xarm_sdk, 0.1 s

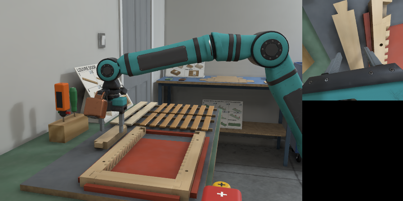R 894 -7 63, 0 0 -100, -98 18 0, 66. Camera 662 1038 387, 8 -98 -20, -100 -8 0
arm.set_servo_cartesian([894.2, -7.5, 63.4, -179.9, 0.2, -100.5])
arm.set_gripper_position(513)

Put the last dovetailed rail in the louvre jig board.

arm.set_servo_cartesian([894.2, -6.8, 47.4, -179.9, 0.1, -100.5])
